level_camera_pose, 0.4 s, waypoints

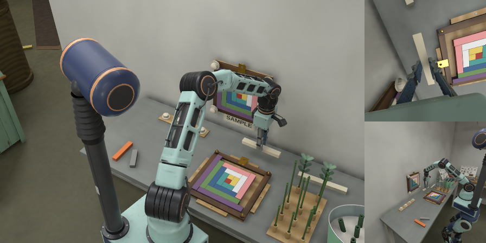R 296 1111 1144, 1 100 0, -56 0 -83, 22. Base. Camera 1205, -2 65 76, 100 3 0
R574778536501600500444500417022 B500500500

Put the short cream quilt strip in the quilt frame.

R555780524500600499445499416014
